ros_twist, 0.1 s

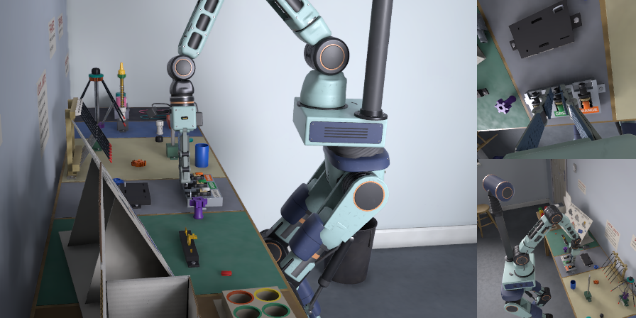R 418 198 795, -6 18 -98, 15 -97 -19, 19. Base. Camera 346 1745 1322, -4 -95 -30, -100 3 4

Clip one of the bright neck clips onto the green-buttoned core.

twist: {linear: {x: -0.001, y: -0.001, z: -0.034}, angular: {x: 0.00, y: 0.00, z: 0.00}}
gripper: {position: 0.010}
cmd_vel: {linear: {x: 0.000, y: 0.000}, angular: {z: 0.00}}
